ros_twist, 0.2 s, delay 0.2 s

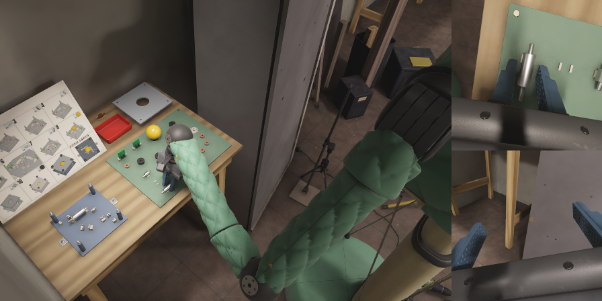R 243 -120 693, 80 58 -14, 59 -73 34, 110. L 621 515 885, -3 34 -94, 100 8 -1, 25. Base. Camera -17 894 1983, 44 -45 -78, -69 -72 3

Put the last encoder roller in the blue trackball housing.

right_twist: {linear: {x: 0.000, y: 0.000, z: 0.000}, angular: {x: 0.00, y: 0.00, z: 0.00}}
right_gripper: {position: 0.110}
left_twist: {linear: {x: -0.002, y: -0.001, z: -0.001}, angular: {x: 0.00, y: 0.00, z: 0.00}}
left_gripper: {position: 0.000}
cmd_vel: {linear: {x: 0.000, y: 0.000}, angular: {z: 0.00}}
